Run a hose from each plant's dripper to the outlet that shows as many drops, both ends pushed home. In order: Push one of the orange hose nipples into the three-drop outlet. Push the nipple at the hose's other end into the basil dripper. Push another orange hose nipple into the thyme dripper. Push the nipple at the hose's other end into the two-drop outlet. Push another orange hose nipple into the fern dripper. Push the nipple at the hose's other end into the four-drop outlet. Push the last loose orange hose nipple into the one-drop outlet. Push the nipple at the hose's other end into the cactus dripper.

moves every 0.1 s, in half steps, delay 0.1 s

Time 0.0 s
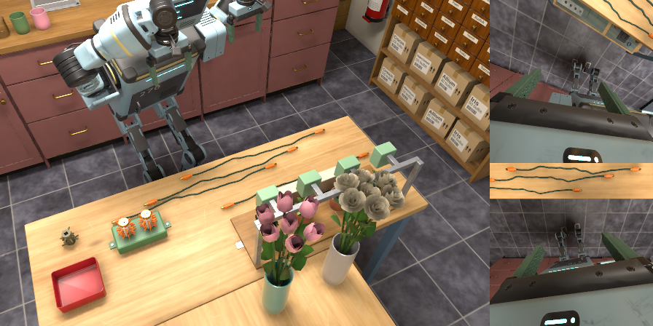C550 R447694502501600500421501438110e381677489 L503698567500600499422500437110e512670640

hold
B501501499
B502504498
B505508496
B508511495
B510515493
B512519491
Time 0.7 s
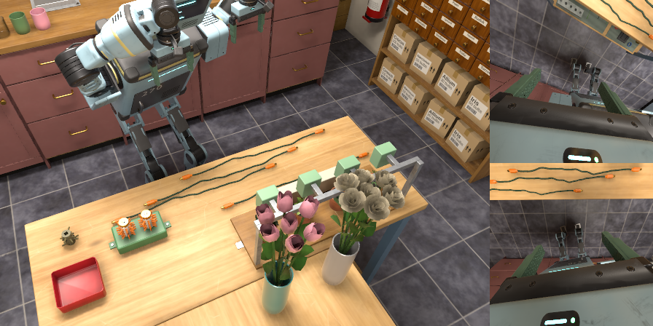C550 R449694502501600500421501439110e383677490 L506698567500600499421500438110e515670639

B514522489
B517525487
B519527486
B520530485
B521532484
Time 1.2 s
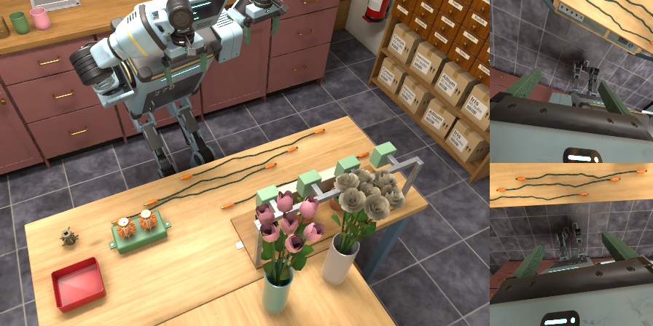C550 R460694501501600500418501443110e393677492 L520698563500600499419500442110e532670635

B523534482
B524536482
B525537482
B525537481
B525538480
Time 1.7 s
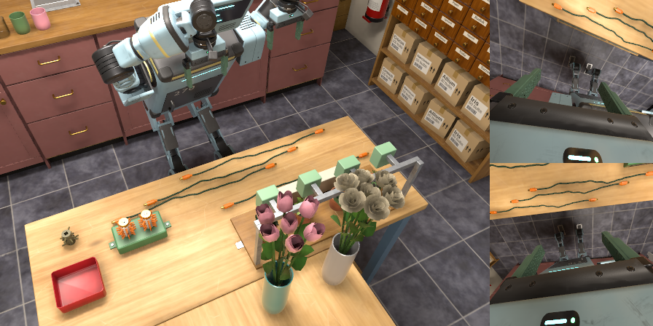C550 R476694499501600500415501448110e409677494 L540698557500600499415500447110e557670628

B525538481
B526538481
B525537481
B524536482
B523534483
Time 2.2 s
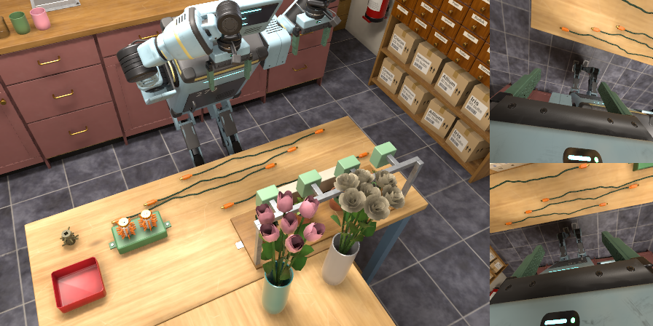C550 R492694496501600500411501454110e426677495 L559698549500600499412500453110e583670618

B522532484
B520530485
B518528486
B517525487
B515522488
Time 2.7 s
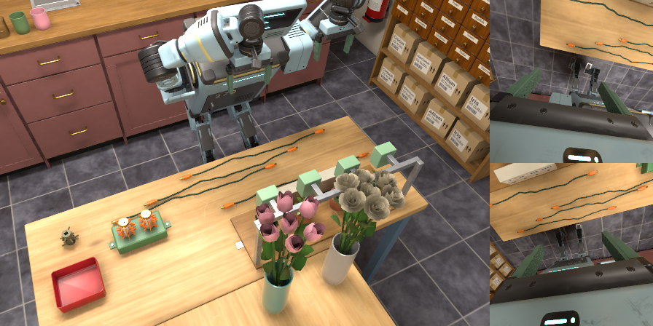C550 R508694491501600500408501460110e440677495 L579698540500600499409500459110e605670608

B513519490
B510516492
B508512494
B505508496
B503505498
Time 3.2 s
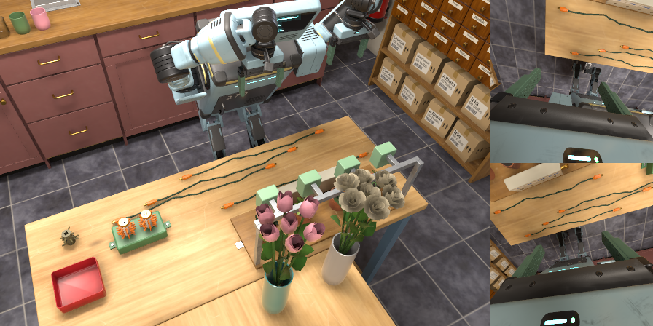C550 R516694488501600500407501463110e448677495 L588698535500600499407500462110e616670602

hold
hold
hold
hold
hold
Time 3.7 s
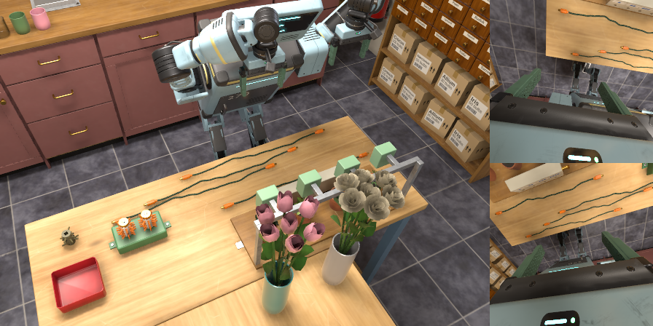C550 R516694488501600500407501464110e449677495 L589698534500600499407500463110e618670601

hold
hold
L502500497497500500500
L507502493494498501500
L513502492491496499500
L517504490488496499500e504504515
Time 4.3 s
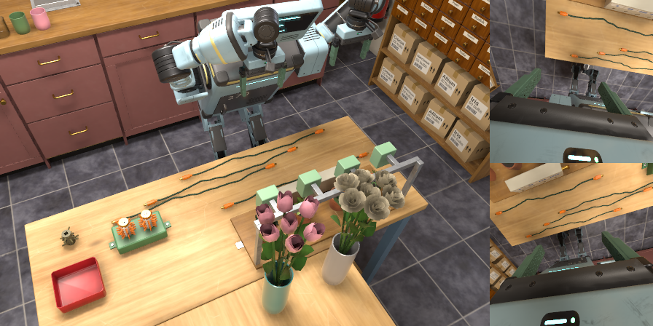C550 R517694488501600500407501464110e450677495 L590698533500600497408498462110e619671602

L520504485486496500500e506506519
L525504481483494500500e508508520
L529502479480494501500e511510522
L533502477476494500500e513514526
L539502476474494499500e514516529
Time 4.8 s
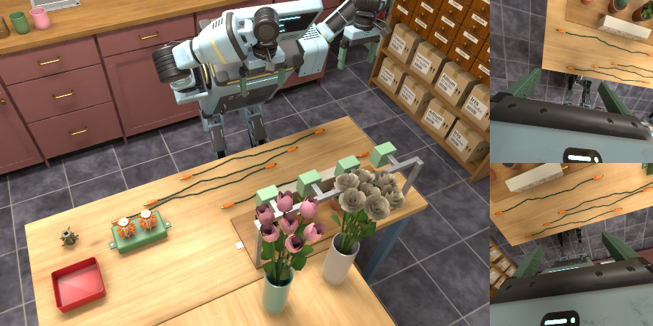C550 R517694488501600500407501464110e449677495 L596699529500599483409493458110e621672607

L543500474472494498500e514518532
L548498470470492498500e516522533
L551498469465494498500e518526534
L552496471463496496500e519530535
L555492470463496496500e519532535
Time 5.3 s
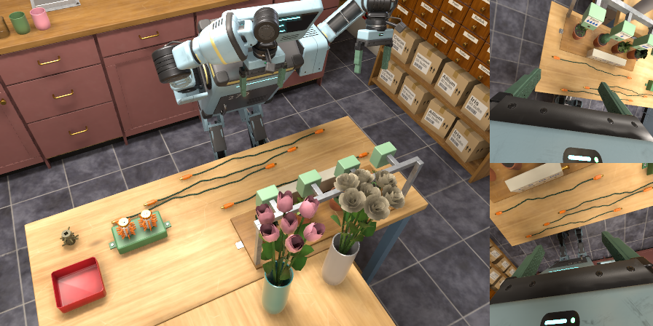C550 R517694488501600500407501464110e449677495 L610699521504588454412481457110e625678615

L555490470462496495500e519534535
L554488472459498493500e522540535
L551486472457502492500e522544535
L548484473457504492500e522546532
L543480474457504492500e524550529
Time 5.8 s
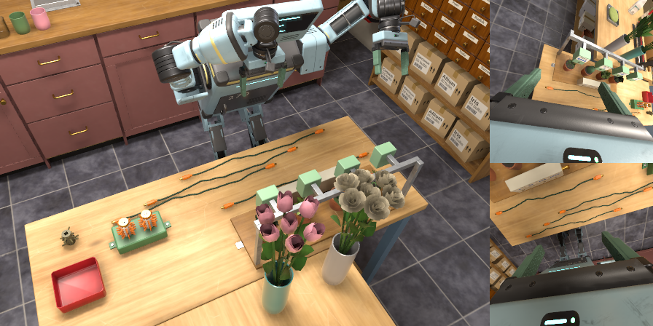C550 R517694488501600500407501464110e450677495 L623696514508568427411471464110e630688625

L533478477454506492500e523554526
L524478480454510490500e523558523
L513474482450514487500e522562520
L503470485450516485500e522564513
L497460491447516478500e521564508
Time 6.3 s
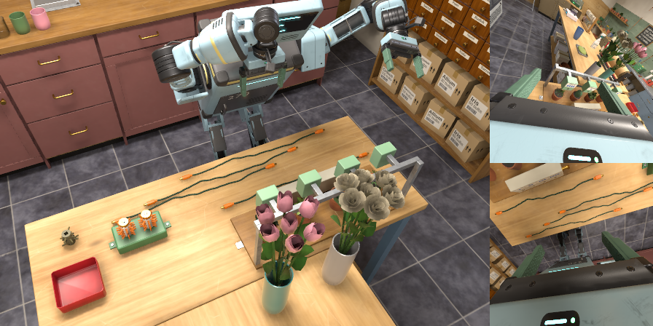C550 R517694488501600500407501464110e449677495 L631689508504525403406469488110e637703631

L496444499445514464500e518560505
L495432511443512448500e515556503
L489430519445508439500e514552498
L474434526444506437500e515552493
L458444532444506434500
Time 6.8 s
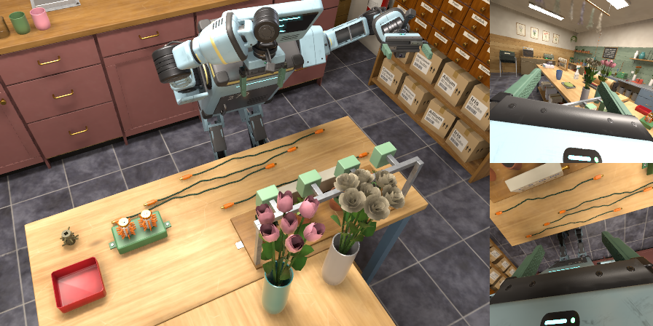C550 R517694488501600500407501464110e450677495 L629673510492475404401512506110e641719632

L442454535445508432500
L426466536445510432500
L412480539443512431500
L400496542444512429500e515542461
Re500496500 L393514545444514429500e512528462
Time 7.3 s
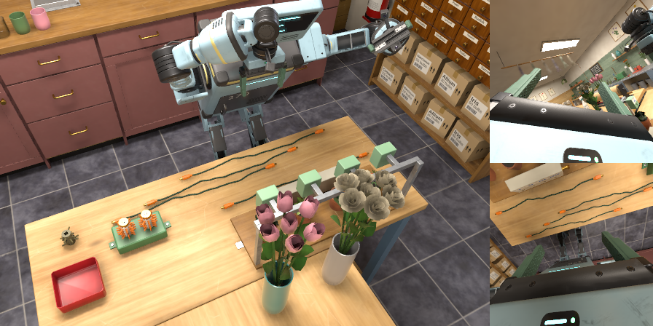C550 R517694488501600500407501464110e450677495 L613664519461447425424565493110e645731627

L389530544446516428500e513520458
L386546545444518427500e513518453
L389564544446520428500e510510454
L397578543447522429500e509506452
L406590540448524427500e507498449
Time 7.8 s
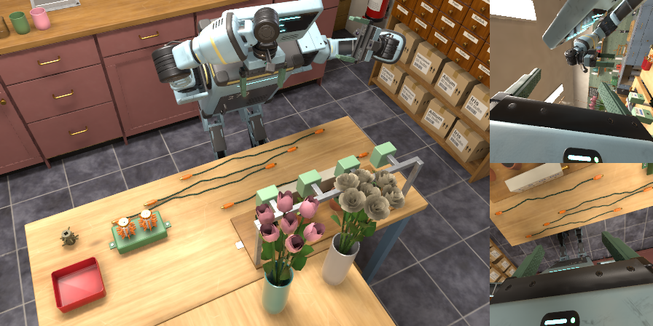C550 R517694488501600500407501464110e449677495 L580676532414462464481587455110e648736615

L419602536450526428500e505494447
L434610532452528430500e503486451
L450614526456530430500e503484453
L469614520459530430500e500480451
L485612514460530431500e499480453
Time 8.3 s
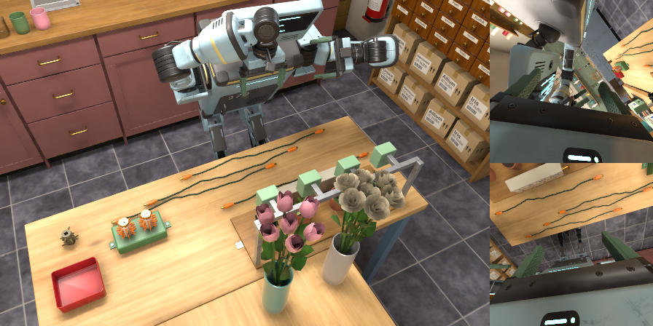C550 R517694488501600500407501464110e449676495 L561705541402517495514558420110e649734602

L500606507464530433500e498472457
L514600500468530434500e493468461
L528590495471530433500e495468462
L540578491474528436500e491464464
L548566487479526439500e492466470
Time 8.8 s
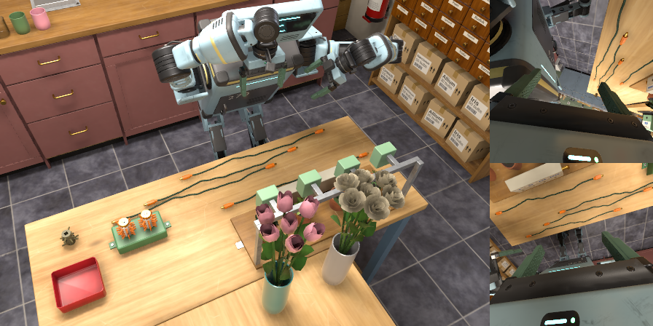C550 R517694488501600500407501464110e450677495 L565732541431572506513520403110e648727591

L555554485482524441500e491468472
L557540484483522444500e489464478
L559528482486520446500e489464480
L557518481489518449500e489466480
L556510483492514453500e487468481
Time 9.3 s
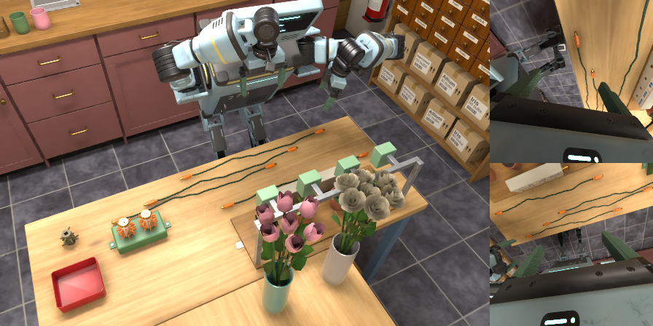C550 R517694488501600500407501464110e449676495 L580744537478598503497502400110e646718584

L552502485491512457500e489472488
L548496487493512461500e491474491
L542492488495508465500e490474490
L537490489496506468500e491478491
L533490491497506473500e492482494
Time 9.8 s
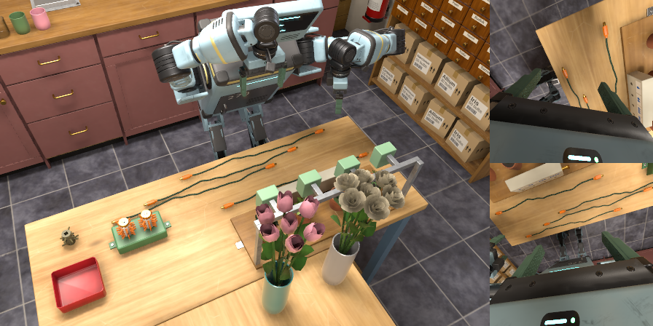C550 R517694488501600500407501464110e449676495 L593744533515599497487499401110e643710581

L527490492499504477500e493484495
L521488495498502482500
L515490496498502486500
L511494498499502492500
hold
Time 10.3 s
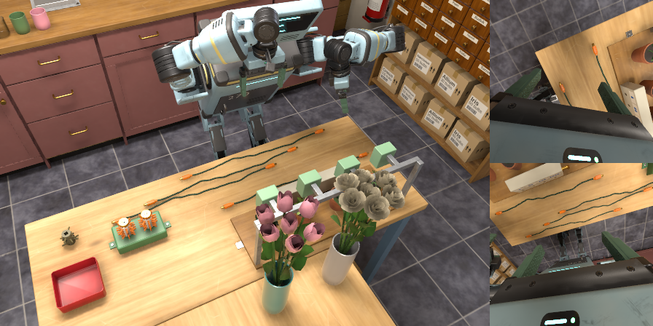C550 R517694488501600500407501464110e449677495 L599741531532594494483500401110e641706579

hold
hold
R489508495500504500460 L486506492500498500460
R474518489500510500460 L471514482500494500460
R452532478500516497460 L449526469500488503460e474488443
R433544473501522496460 L429536458501482506460e464486426
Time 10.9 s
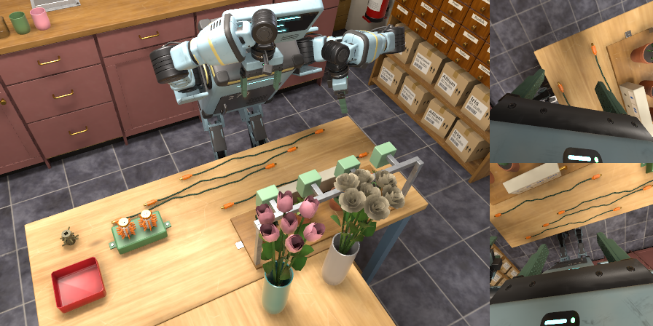C550 R514695487501600500406500467085e446678494 L597742530533594495485500401090e640706576

R421552469501528496460 L417542452501480506460e453488414
R418554467498530496473 L413544449500480507469e445496411
R418554467498530496500e412550490 L412546451500480507500e442502416
R418554467500528497500e418562489 L412546451498478506500e437506419
R418556464500528497500e420560500 L412544448498478506500e435510423
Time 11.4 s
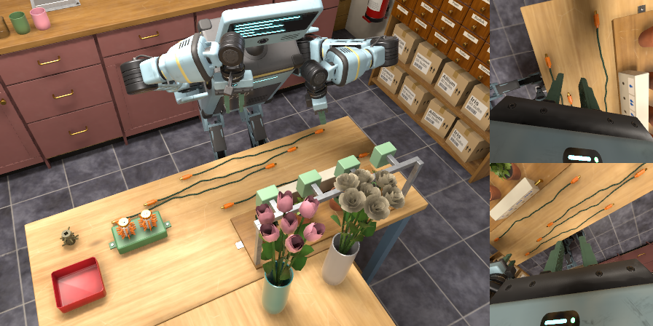C550 R494709479505600498400504491030e423688491 L575753517529596501503501400030e626703553

R418556464498530496500e420552510 L413544447498480506500e432518430
R418554467497530498500e424552518 L413544449497480508500e431518435
R419554466497530498500 L413546449497480508500e429522441
R420556464498530496500e434564517 L413544447498480506500e426524446
R419556463498530496500 L413544447498480506500
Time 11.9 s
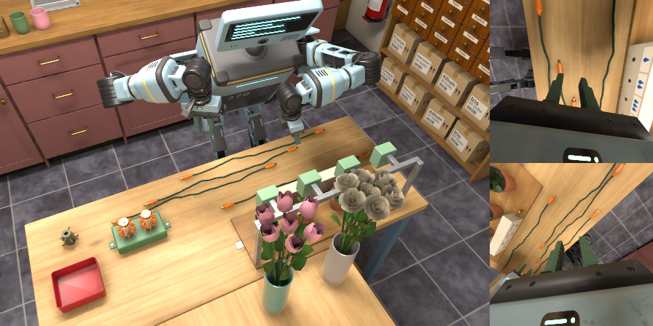C550 R471725470507600495402508519030e402703493 L551766503523597506524500403030e607708534

R418556460497528498500 L419542451498480506500
R420554461497528498500 L428536457495482507500
R421554462497530498500 L449524469497486505500
R421556459496530499500 L469516481498492503500
R422556458496530499500 L487508491
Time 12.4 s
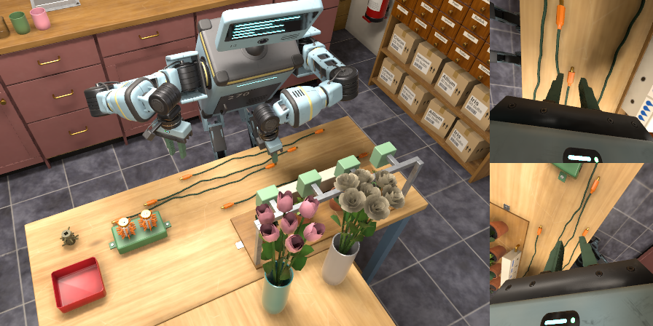C550 R449740459508599491412511545030e386719501 L531776491517598508540500408030e589715523

R422556458497530498500 L497502498
R422556458497530498500
R423556456496528499500
R423556453496528499500
R424556452496530499500
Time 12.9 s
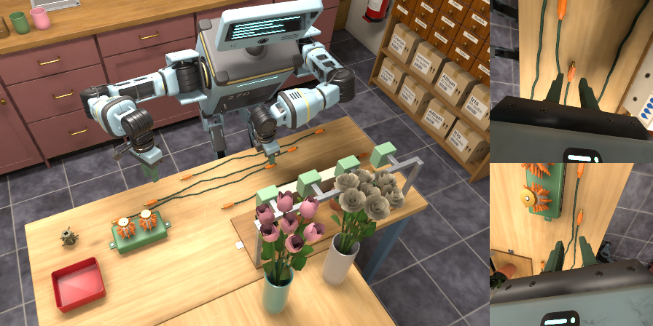C550 R428756447506599486428514567030e378729510 L529777489516598507541500409030e587716523

R426556453496530499500
R430556454496530499500
R436552455496528499500
R444544461494526501500
R461530473496520502500
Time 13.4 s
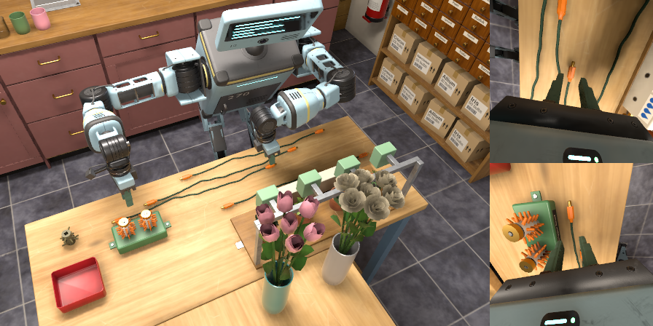C550 R408771435503598481449517584030e376733514 L529776489516598507541500409030e587716523

R475518483497512500500
R490508490
hold
hold
hold
hold
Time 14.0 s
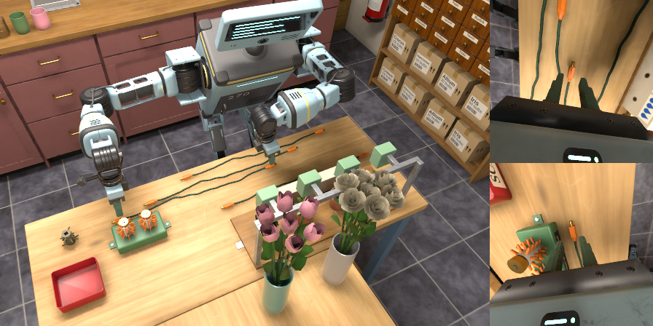C550 R402776430500598479458519589030e376733513 L529776489516598507541500409030e587716523

R509506501500502500487
R519516504
R525526506
R525534506
R517536504
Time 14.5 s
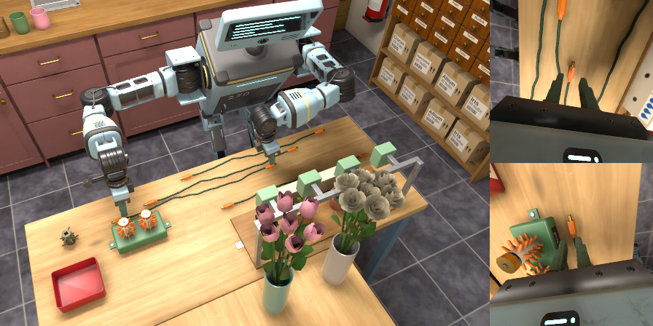C550 R405779431500598479459519589017e376733513 L529776489516598507541500409030e587716523

R506534502
R500526500
R499518502
R495508511
R490502522
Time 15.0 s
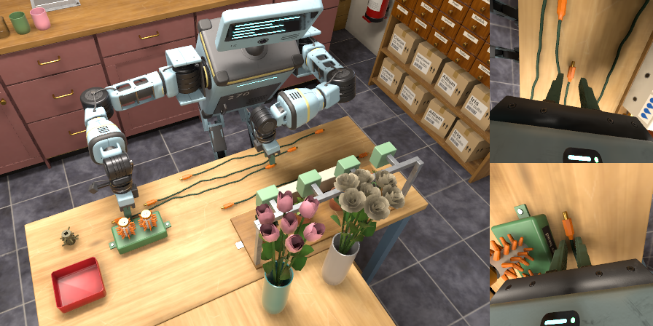C550 R407787432500598479459519589017e376734513 L529777489516598507541500409030e587716523

R484498533
R481498541
R483490532501502508500
R485482519502504518513
R488474506502504526500
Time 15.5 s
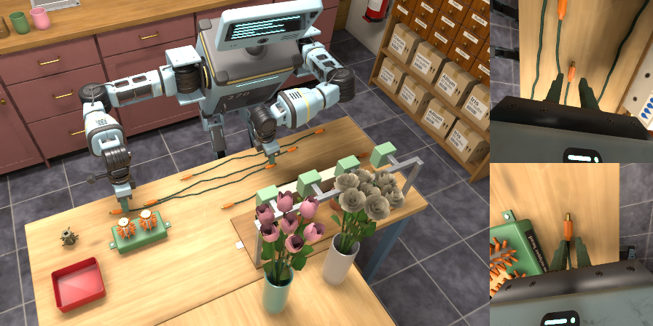C550 R403785440495598479459517589017e372736521 L529776490516598507541500409030e587716523

R488470496503504531500
R482468487502502533500
R479468481503502531500
R481474482503502527500
R485480487501500520500
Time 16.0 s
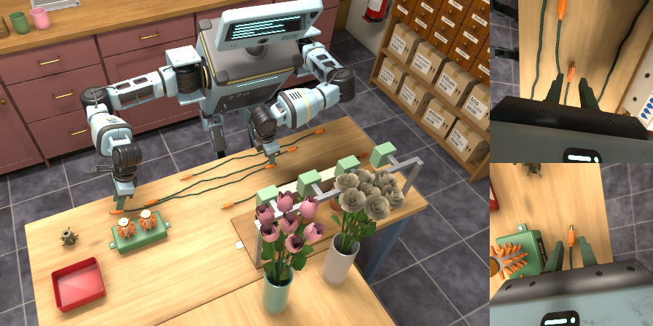C550 R398777438468593482458503591030e376734514 L529776489516598507541500409030e587716523

R490490493499500512500
hold
hold
hold
hold
R500506500502506497500 L503512500500496500496
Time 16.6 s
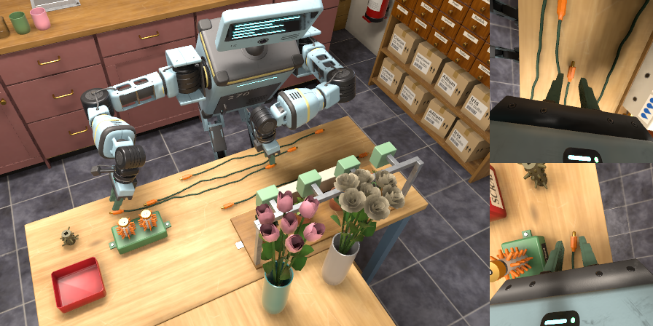C550 R397775436461590482458500591030e377733511 L529777489516598507541500409030e587716523

R500514500503516495500 L506526499
R500524500503524492500 L507538497500496500500
R502530501504528491500 L504542498
R502536501504524491500 L502534501
R500538500502516494500 L500524500
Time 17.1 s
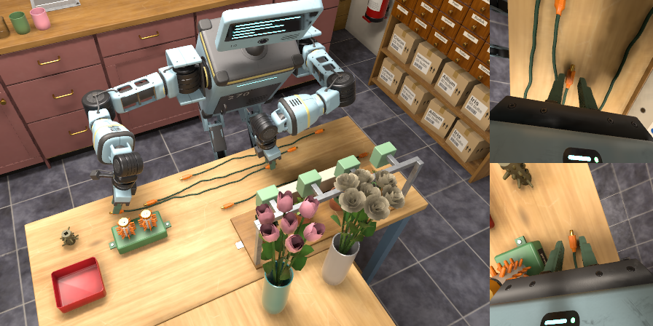C550 R397781436465593492476499597030e379734509 L530785489516598508544500410026e588720522

R499532502
R500522503
R500512500 L500500500
hold
hold
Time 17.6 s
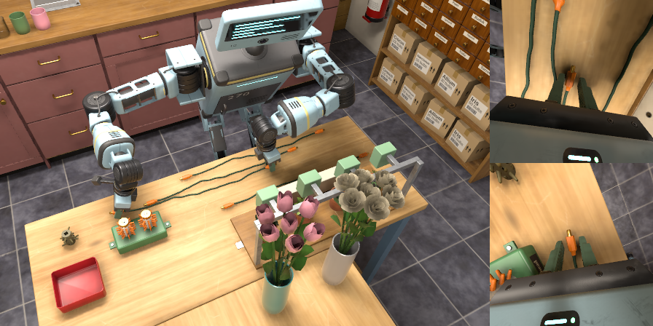C550 R397787437466594494480499598030e379735508 L530787489516598507544500410026e588721522

R500498500500500500470 L500500500500500500474
hold
hold
hold
hold
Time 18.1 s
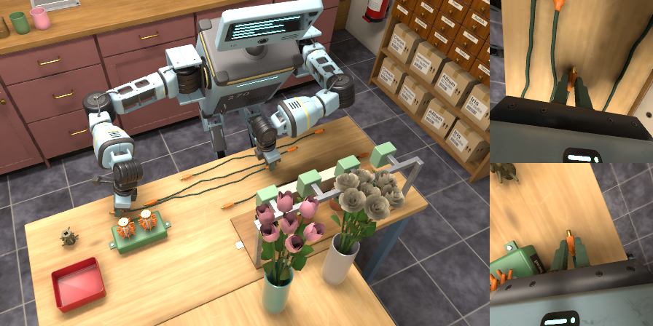C550 R397787437466594494480499598014e379735508 L530787489516598507544500410014e588721522

hold
R500488500 L500488500
R503470500500496500500 L499474502500504500500
R507444500500488500500 L499460502500514500500
R513424499500478500500 L496448502500522500500
R520410499501470498500 L496444502500530500500
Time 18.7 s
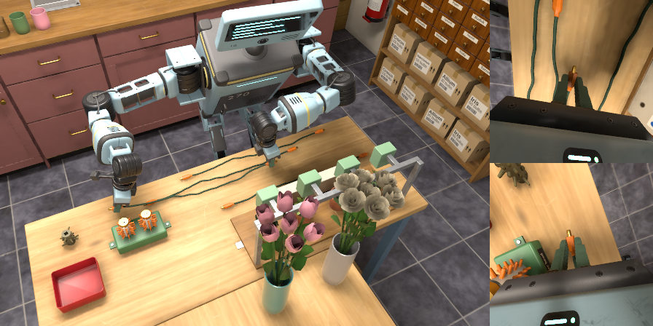C550 R398778436467594491474500597014e379734508 L530780489516598506537500407014e588719522

R529404501501466498500e503478495 L497444500500536500500e499486504
R538404502500464500500e509474491 L500444497500538500500e501472508
R545408502499464502500 L503446495500536500500e502464511
R555416505500464500500 L510448492501536498500e506470512
R563422507500464500500 L516450487501538498500
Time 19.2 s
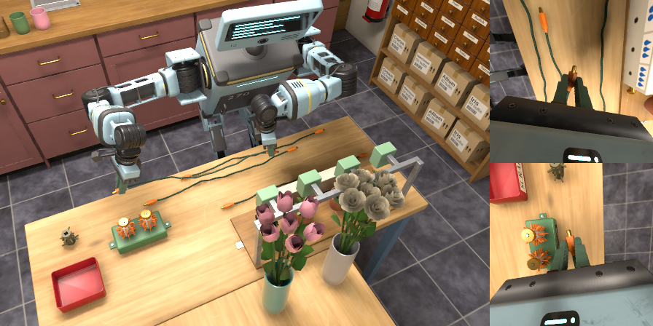C550 R408753437472594481444500583014e380728507 L530765489518598500505500400014e588711524

R572430509502464501500 L521456480500538500500
R581438510502464501500 L527462475500538500500
R590450511501464498500 L533476470500538500500
R594460512501464498500 L536492466500538500500
R598470510500462500500e535472471 L534510465500536500500
